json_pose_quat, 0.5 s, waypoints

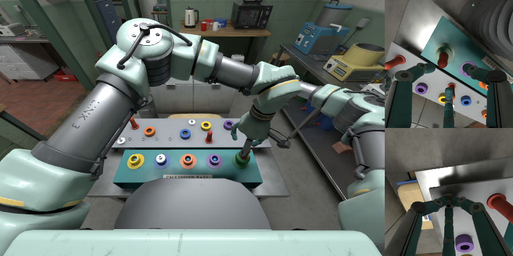R 595 -363 96, 0 0 -100, -79 61 0, 11, tips 0 -13 147, 11 7 147, -12 7 147. L 357 -191 218, 0 0 -100, -91 41 0, 62, tips 0 39 147, 34 -19 147, -34 -20 147. Base. Head 0 50. Camera 103 -4 619, 64 0 -77, 0 -100 0
{"right": {"position": [0.595, -0.363, 0.096], "rotation": [0.002, 0.439, -0.898, -0.002], "gripper": 0.011, "thumb": [0.000, -0.013, 0.147], "index": [0.011, 0.007, 0.147], "middle": [-0.012, 0.007, 0.147]}, "left": {"position": [0.357, -0.191, 0.218], "rotation": [0.001, 0.545, -0.839, 0.000], "gripper": 0.062, "thumb": [0.000, 0.039, 0.147], "index": [0.034, -0.019, 0.147], "middle": [-0.034, -0.020, 0.147]}, "base": [0.000, 0.000, 0.000], "head": [0.002, 0.873]}

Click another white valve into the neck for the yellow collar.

{"right": {"position": [0.582, -0.348, 0.138], "rotation": [0.001, 0.444, -0.896, -0.001], "gripper": 0.000, "thumb": [0.000, -0.001, 0.140], "index": [-0.005, -0.003, 0.137], "middle": [0.002, -0.001, 0.138]}, "left": {"position": [0.385, -0.055, 0.223], "rotation": [-0.001, 0.686, -0.727, -0.002], "gripper": 0.063, "thumb": [0.000, 0.040, 0.147]}}
